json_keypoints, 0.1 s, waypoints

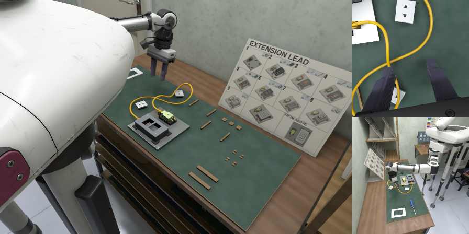R 764 27 124, -21 8 -97, 31 95 1, 45. Base. Camera -12 -348 636, 71 27 -65, 37 -93 2
{"arm": {"points": [789.1, 17.4, 240.7, 753.4, -3.2, 123.4, 773.7, 58.1, 124.3]}, "base": [0.0, 0.0, 0.000]}

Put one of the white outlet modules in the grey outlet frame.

{"arm": {"points": [790.9, -4.3, 241.3, 769.0, -32.9, 122.4, 773.8, 31.5, 123.5]}, "base": [0.1, 0.0, 0.000]}
